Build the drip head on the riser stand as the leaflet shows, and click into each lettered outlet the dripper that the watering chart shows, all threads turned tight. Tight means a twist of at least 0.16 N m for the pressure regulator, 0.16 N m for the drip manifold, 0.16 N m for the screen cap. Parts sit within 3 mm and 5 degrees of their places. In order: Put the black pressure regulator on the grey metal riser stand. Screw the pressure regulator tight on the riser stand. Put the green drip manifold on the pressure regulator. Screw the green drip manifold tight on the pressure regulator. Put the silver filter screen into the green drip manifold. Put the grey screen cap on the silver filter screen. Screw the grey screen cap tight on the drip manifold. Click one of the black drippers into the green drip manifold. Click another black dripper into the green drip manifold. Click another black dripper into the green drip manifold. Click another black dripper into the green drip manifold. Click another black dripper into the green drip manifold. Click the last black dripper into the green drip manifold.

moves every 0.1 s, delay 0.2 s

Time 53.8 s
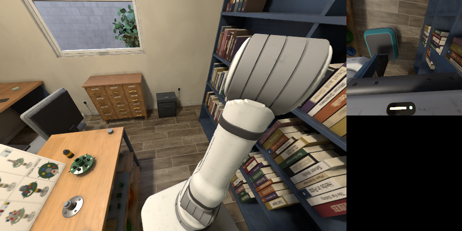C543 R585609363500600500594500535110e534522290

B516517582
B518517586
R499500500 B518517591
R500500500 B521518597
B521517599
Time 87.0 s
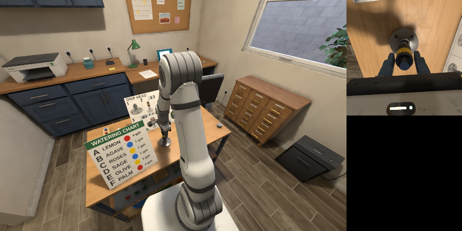C543 R485669375500600500439500579041e503535323

R501500500500477500500
hold
hold
hold
R500499500500506500487
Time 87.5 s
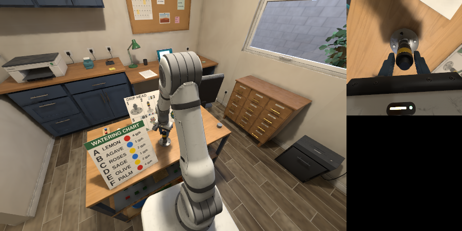C543 R485669375500600499410500544041e503535323

R500499500500513500500
R500500500500522500500
R500500499500531500500
R500500499500543500500
R500500499500551500500
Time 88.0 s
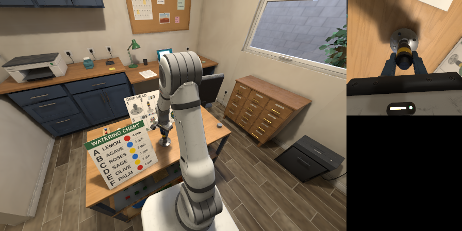C543 R485668376500600500422500562033e503535323

R500500499500554500495
R500500499500555500500
R500500499500556500500
R500500500500556501500
R500500500500555501500
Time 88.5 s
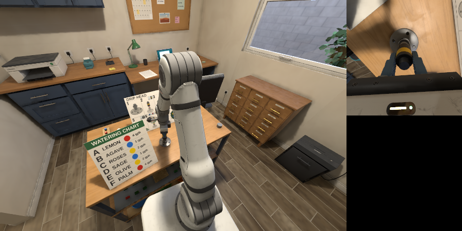C543 R485668375500600500500500600032e503535323

R500500500500555501500
R500500500500556501500
R500500500500556501500
R500500500500556501500
R500500500500556501500
